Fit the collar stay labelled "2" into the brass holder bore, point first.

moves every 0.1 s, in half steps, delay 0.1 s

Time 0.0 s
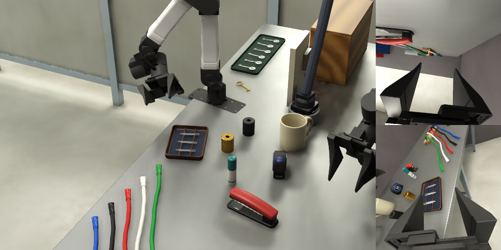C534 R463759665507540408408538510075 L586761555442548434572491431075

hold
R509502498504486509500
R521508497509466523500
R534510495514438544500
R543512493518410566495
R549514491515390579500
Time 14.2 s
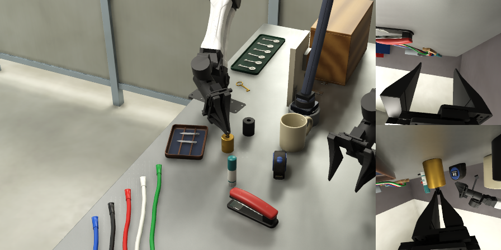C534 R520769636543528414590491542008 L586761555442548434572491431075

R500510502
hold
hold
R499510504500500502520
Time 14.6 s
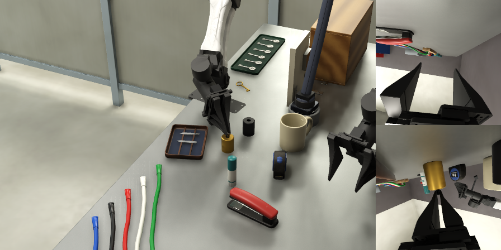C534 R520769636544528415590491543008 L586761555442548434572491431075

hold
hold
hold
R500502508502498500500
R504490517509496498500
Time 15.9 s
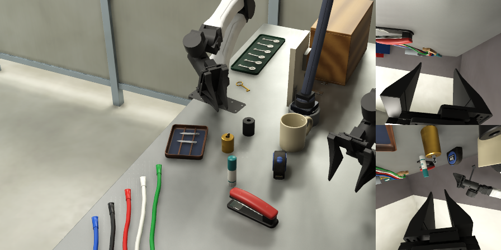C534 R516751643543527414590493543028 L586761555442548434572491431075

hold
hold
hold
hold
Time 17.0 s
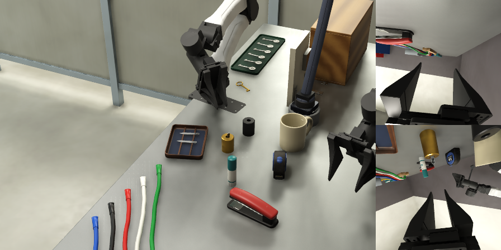C534 R516751645544528414590491543028 L586761555442548434572491431075

done
